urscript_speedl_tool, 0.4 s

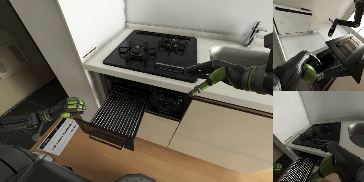R 179 256 296, -75 64 17, 23 1 97, 96, tips 15 -12 123, 21 106 124, 4 106 125, -13 107 122, -28 104 102. L -279 510 355, 80 51 31, -48 86 -17, 22, tips 15 -28 125, 21 -65 126, 4 -66 126, -13 -66 122, -27 -68 109. Camera 575, 0 72 69, 100 0 0

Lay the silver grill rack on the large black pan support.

speedl(in_tool([-0.001, 0.001, 0.000, 0.00, 0.00, 0.00]), a=5) # right
rq_move(0) # right
set_thumb([0.000, 0.000, 0.000]) # right
set_index([0.000, 0.000, 0.000]) # right
set_middle([0.000, 0.000, 0.000]) # right
set_ring([0.000, 0.000, 0.000]) # right
set_little([0.000, 0.000, 0.000]) # right
speedl(in_tool([-0.078, -0.069, 0.142, 0.02, 0.45, 0.28]), a=5) # left
rq_move(197) # left
set_thumb([0.000, 0.000, 0.000]) # left
set_index([0.000, 0.000, 0.000]) # left
set_middle([0.000, 0.000, 0.000]) # left
set_ring([0.000, 0.000, 0.000]) # left
set_little([0.000, 0.000, 0.000]) # left
